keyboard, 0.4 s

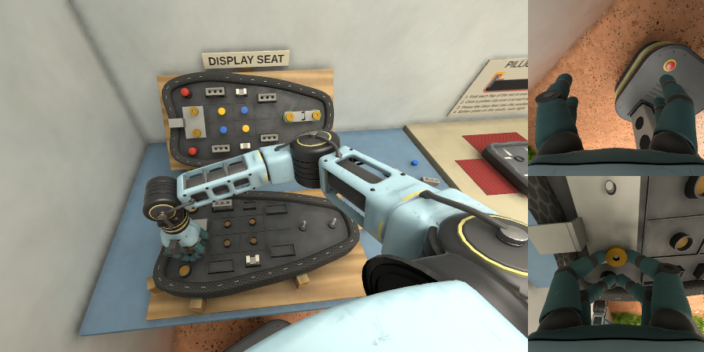R -192 564 212, 1 100 -9, 100 0 2, 22, tips 18 -19 131, 19 20 131, -19 7 127, -19 -7 127. L -284 967 -220, 0 100 0, 54 0 84, 112, tips 19 66 131, 19 -66 131, -19 -66 131, -19 66 131. Base. Head -29 50. Camera 1452, 0 77 64, 100 0 0

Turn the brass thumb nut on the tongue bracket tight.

R> d12 f1 w6 q45 z13 thumb 0 -8 0 index 0 8 0 middle 0 16 4 ring 0 -16 4
